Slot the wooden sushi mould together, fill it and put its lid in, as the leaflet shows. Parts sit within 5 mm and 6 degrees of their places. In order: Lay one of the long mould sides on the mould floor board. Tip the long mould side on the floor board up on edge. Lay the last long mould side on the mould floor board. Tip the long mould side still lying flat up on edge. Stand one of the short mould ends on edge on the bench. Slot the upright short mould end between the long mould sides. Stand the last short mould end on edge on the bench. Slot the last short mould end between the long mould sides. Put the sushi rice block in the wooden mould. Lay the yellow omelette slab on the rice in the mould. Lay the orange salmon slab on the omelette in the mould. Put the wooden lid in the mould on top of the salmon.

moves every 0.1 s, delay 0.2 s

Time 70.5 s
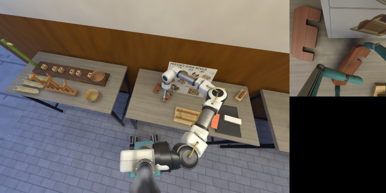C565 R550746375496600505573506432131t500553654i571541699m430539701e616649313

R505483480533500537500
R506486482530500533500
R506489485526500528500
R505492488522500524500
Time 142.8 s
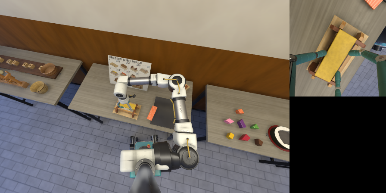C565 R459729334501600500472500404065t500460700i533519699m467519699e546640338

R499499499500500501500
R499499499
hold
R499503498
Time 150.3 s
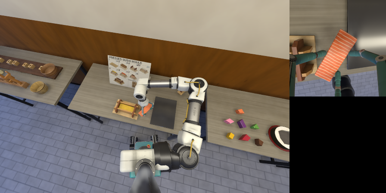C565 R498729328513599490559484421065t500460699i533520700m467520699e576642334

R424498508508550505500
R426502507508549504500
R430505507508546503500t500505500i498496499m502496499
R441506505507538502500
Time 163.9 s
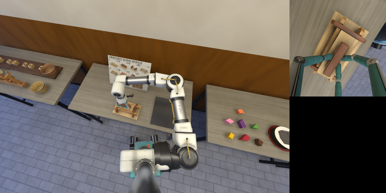C565 R458726335500600500471500404020t500479700i511509698m488509699e546639337

R500498501494499501500
R500498502492499501500
R500498503491499501500
R500499501
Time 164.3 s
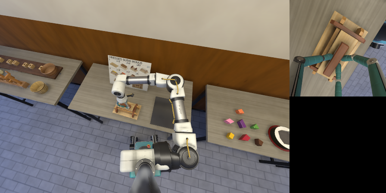C565 R458726335499600495472495404020t500479700i511509698m488509699e547641338

hold
hold
hold
hold
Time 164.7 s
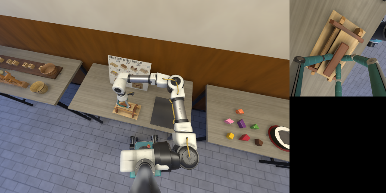C565 R458726335499599489473489404020t500479700i511509698m488509699e547643338

R499501499
R499502499
R498503500
R498503501
R498502503
R499501503
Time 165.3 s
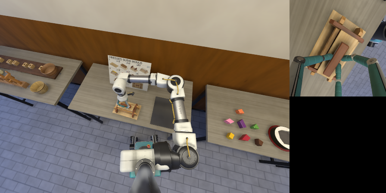C565 R458727335499599489473489404020t500479700i511509698m488509699e547643338

R500500502500500501500
R500501500501500502500
R501502499502500503500
R501502498503500503500
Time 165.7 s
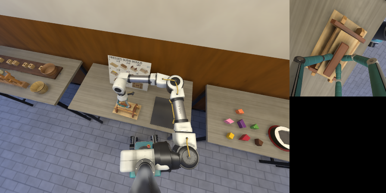C565 R458728336498599489473489404020t500479700i511509698m489509699e548644338

R500502497505500502500
R499502496507500500500
R498502495509500498500
R498503494509500497500
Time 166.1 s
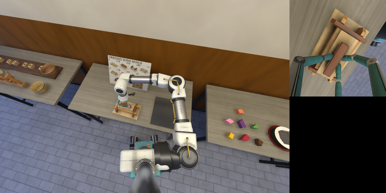C565 R458729336495600493473492404020t500479700i511509698m488509699e549643338

R499503494507500498500
R499504494
R499504496502500499500
R499503496
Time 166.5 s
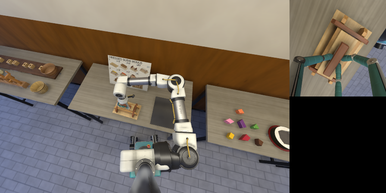C565 R458730335498600502473501404020t500479700i511509698m488509699e547641338

R499503497
hold
R499501498
hold
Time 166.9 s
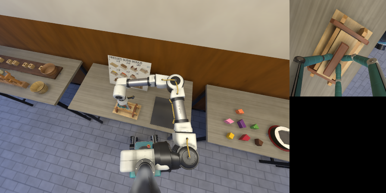C565 R458731335498600503473502404020t500479700i511509698m488509699e547641338

hold
Rt500508498i500495499m501495499
Rt500500501i500500501m500500501
Rt500499500i501500500m499500500
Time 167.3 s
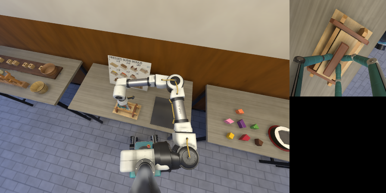C565 R458731335498600503473502404022t500478701i511510698m488509699e546641338

Rt500499500i502501500m498501500
Rt500498499i503501499m497501499
Ri503501500m497501500
R499500499t500492499i510504500m490504500
Rt500488500i514506502m486507501
Rt500489500i515507502m485507501
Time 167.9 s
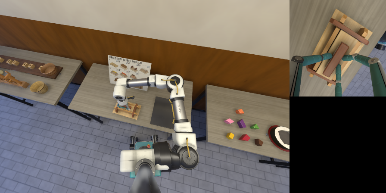C565 R458732335498600503473502404031t500474700i516512698m484511699e546641338

Rt500495500i510504501
Ri505502500
hold
hold
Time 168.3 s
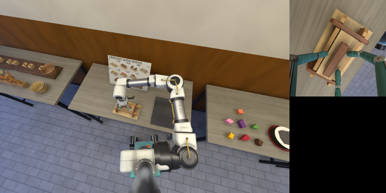C565 R458732335498600503473502404059t500464700i531518700m469518700e546641338

hold
R499485498t500495500i505502500m495503500
R498470495t500489500i510505500m490505500
R496452483t500485500i514508500m486508500
R493442470t500483500i515509500m485508500e497465493
R492447464t500483500i515509500m485509500e493466492
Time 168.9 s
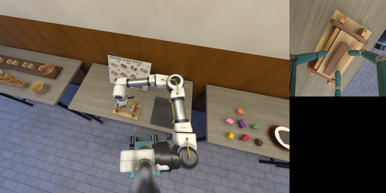C565 R458727334498600503473502404075t500456700i538521700m462522700e547637337

R492458467t500483500i515509500m485509500
R494475477t500483500i515509500m485509500
Rt500483500i515509500m485509500
R498495495t500483499i515509499m485509499
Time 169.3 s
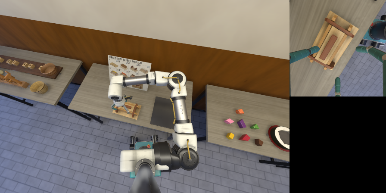C565 R456711324498600503473502404119t500433700i557533700m443533700e544627335

Rt500483499i515509499m485509499
Rt500484500i514508500m486508500
Rm490505500
Ri504502500m496502500
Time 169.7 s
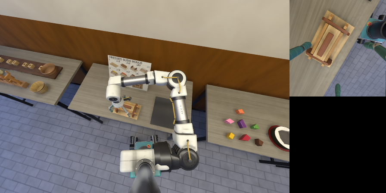C565 R456709322498600503473502404166t500410699i577545699m423545699e544627335

hold
hold
hold
hold
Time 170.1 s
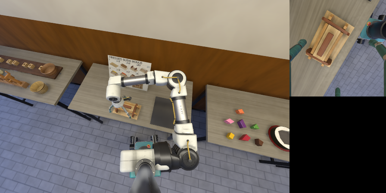C565 R456709322498600503473502404175t500403700i583548699m417548700e544627335

hold
hold
hold
hold
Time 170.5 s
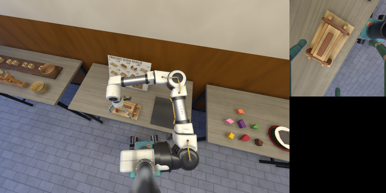C565 R456709322498600503473502404175t500403700i583548699m417548700e544627335

hold
hold
hold
hold
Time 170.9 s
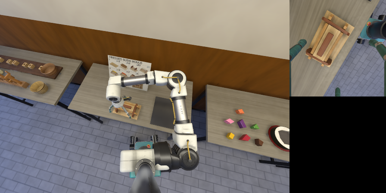C565 R456709322498600503473502404175t500403700i583548699m417548700e544627335

done
